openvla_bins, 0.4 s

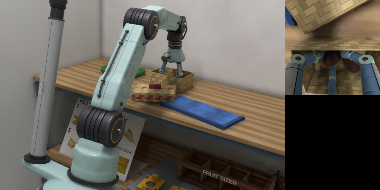R 140 -66 1640, -1 94 33, -42 -30 85, 42, tips 0 -30 146, 25 15 146, -25 13 146. Base. Camera 536, 4 -94 -34

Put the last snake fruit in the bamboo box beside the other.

128 128 128 128 128 128 84 128 117 131 141 136 132 115 135 132 128 128 128
